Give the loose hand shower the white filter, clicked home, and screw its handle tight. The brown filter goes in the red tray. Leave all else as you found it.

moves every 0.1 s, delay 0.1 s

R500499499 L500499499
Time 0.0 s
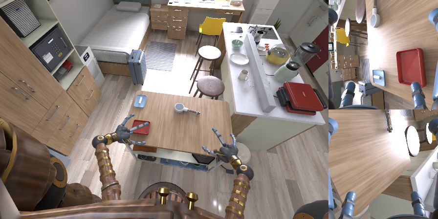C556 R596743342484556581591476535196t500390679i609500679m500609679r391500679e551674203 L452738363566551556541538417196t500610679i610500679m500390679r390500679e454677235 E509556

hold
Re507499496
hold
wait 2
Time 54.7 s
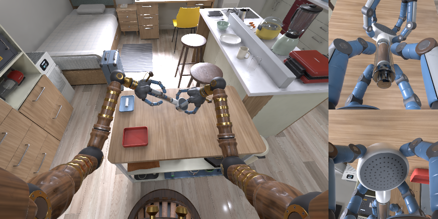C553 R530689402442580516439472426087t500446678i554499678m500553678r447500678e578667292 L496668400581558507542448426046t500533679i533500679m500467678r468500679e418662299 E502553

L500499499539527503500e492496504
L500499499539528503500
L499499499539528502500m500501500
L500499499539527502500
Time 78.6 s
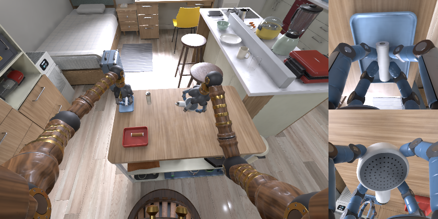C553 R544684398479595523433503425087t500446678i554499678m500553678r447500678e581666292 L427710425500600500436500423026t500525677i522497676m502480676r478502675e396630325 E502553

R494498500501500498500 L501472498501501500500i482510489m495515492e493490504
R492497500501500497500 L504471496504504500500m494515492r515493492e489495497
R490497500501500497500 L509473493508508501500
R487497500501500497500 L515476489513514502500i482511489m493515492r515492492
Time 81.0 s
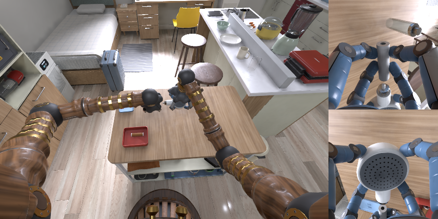C553 R524681401498596528435519426087t500446678i554499678m500553678r447500678e573662302 L482683397495583555426460554027t500525676i523498676m503479676r476503676e387618327 E502553

L512499500t501488494m485515491
L511499499t501488494
L510499499t501488494
L509498500t501488494
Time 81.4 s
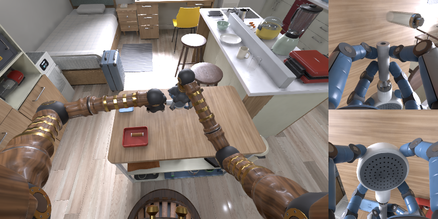C553 R524681401497596528435519426087t500446678i554499678m500553678r447500678e573662302 L487683398495583555426460554027t500525676i523498676m502479676r476503676e391619329 E502553

L507498500t501488494
L504499500t501488493
Lt502488493
Lt502488493
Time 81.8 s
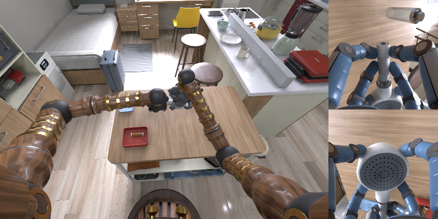C553 R524681401497596528435519426087t500446678i554499678m500553678r447499678e573662301 L489683398495583555426460554027t500525676i523498676m503479676r476502676e392619330 E502553

Lt502488494
L501499499t502485492i477515485m484519487r521484487
L504499499t502482489i472515481m484525483r526484483
L507499499t502481489r527484483
L509499499t502481489i472516480
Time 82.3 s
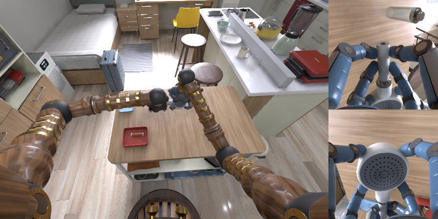C553 R525681401498596528435520426087t500446678i554499678m500553678r447499678e573662302 L489683398495583555426459554026t500525676i522498676m503479676r477503676e394619331 E502553

L511499499t502481489
Rm501464485r538499484 L512499499t502481489m483525484r526483483
L513499499t502480489i471516480m482524484r526482483
L514499499t502480489i471516480e512497507
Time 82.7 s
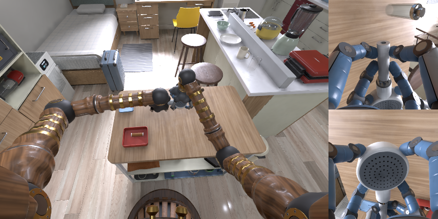C553 R526681401498596528435520427087t500445678i555497678m501551677r448498678e573662301 L492683399494583555426459553026t500525676i523499676m504480675r477503675e396619332 E502553

Rm498465486r537502485 L515499499t500481489i471501482m496526483r526496484e512497507
L513498498e510499505
Le507501503
Li473505483m489520487r518490488
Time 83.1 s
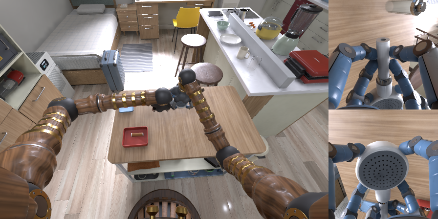C553 R526681401499596528435520427087t500444678i555496678m502550677r448498677e573662301 L494683399493583555426459553020t500524676i521496675m510485673r484510672e398618333 E502553

hold
hold
L503499498i473506483r517488489
L499499497
L496498497i473507482m488520486
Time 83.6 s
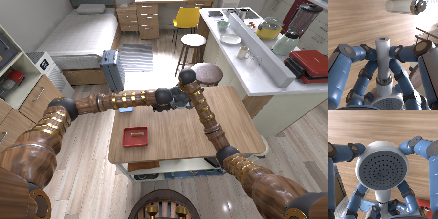C553 R525681401498596528435520427087t500444678i555496678m502550677r448498678e573662301 L493683399494583555426459553020t500524676i521495675m510485673r484509672e397618333 E502553

L494498498
L494499498i473509483r518488488
Ri461503485m499464485 L495499498
L497499499
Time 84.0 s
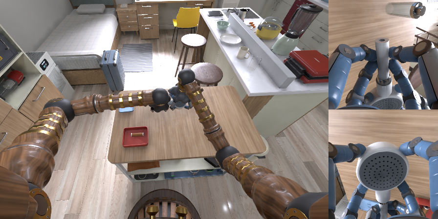C553 R524681401497596528435519426087t500445678i554498678m501552677r448499678e573662302 L491683398495583555426459554020t500523675i520494675m509484673r483508673e395618331 E502553

Ri461501484m500462484r538500484 Li474511483m488523485r519488488
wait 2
Lt500492496i486504493m496512493r510496494
L498499499t500499500i499500500m500501500r501500500
L497499499t500501500i501500500m500499500r499500500
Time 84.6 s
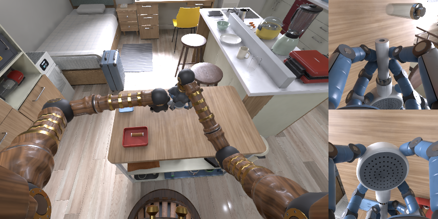C553 R524682401497596528435519426087t500446678i554498678m501552677r448499678e573662301 L491683398495583555426459554022t500524676i521493676m510482674r482508673e394618331 E502553

L497499499t500502500i501501500m499499500r499500500
L497499499t500502499i501501499m499499499r498500499
Lt500503499i502501499m499499499r498500499
L498499499t500512501i513504501m496486502r486496502
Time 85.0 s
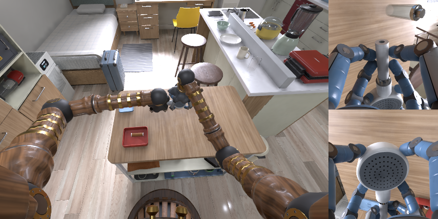C553 R524682401497596528435519426087t500445678i554498678m501552677r448499678e573662301 L490683398495583555426460554027t500526675i523493675m509480674r480508673e394618331 E502553

L498498498t500515503i517505503m495481504r484494504
L497494495500500501500t500510503i512505503m493484504r486494505
L495489492t500502502m495492502r492496503
L492483488500498499500i501502501m497498501
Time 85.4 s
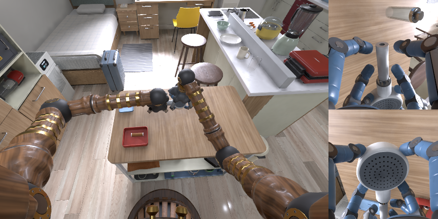C553 R524682401497596528435519426087t500445678i554498678m501552677r448499678e573662301 L488680396494583555426459554058t500540678i538499678m502462678r464501678e392617331 E502553

L489479487499495497500r498499501
L487483497497488492500
L488491509495480486500
L489497519493471482500
